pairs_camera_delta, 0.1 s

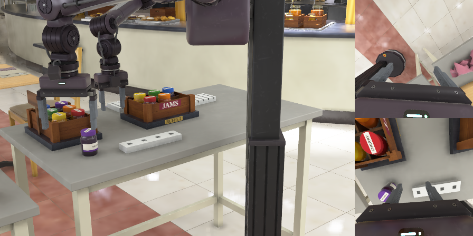R -230 -44 1683, 3 96 29, 87 -17 47, 62. L -261 15 1141, 2 96 29, -99 -1 10, 110. Base. Camera 586, -2 -96 -29

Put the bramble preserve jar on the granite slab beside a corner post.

R: position x=-36 y=+17 z=-52 rotation rx=+0.0 ry=-0.3 rz=-0.1 | L: position x=+0 y=+0 z=+0 | base forward=+0 left=+0 turn_left=+0.0
